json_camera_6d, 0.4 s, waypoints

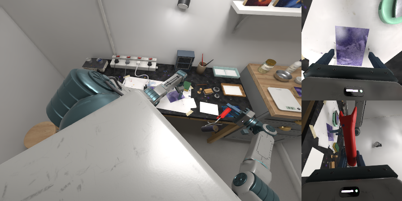R 475 41 713, -61 -61 51, -6 -61 -79, 25. L 223 -66 1021, 0 56 83, -36 -78 52, 110. Camera 849, 0 -55 -83
{"right": {"position": [0.475, 0.041, 0.713], "rotation": [-0.794, 0.507, -0.336, -0.055, -0.611, -0.790], "gripper": 0.025}, "left": {"position": [0.223, -0.066, 1.021], "rotation": [-0.933, 0.298, -0.202, -0.360, -0.775, 0.519], "gripper": 0.110}}

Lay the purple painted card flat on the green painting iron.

{"right": {"position": [0.475, 0.041, 0.713], "rotation": [-0.794, 0.506, -0.337, -0.053, -0.610, -0.790], "gripper": 0.000}, "left": {"position": [0.222, -0.049, 1.035], "rotation": [-0.930, 0.310, -0.198, -0.368, -0.775, 0.514], "gripper": 0.110}}
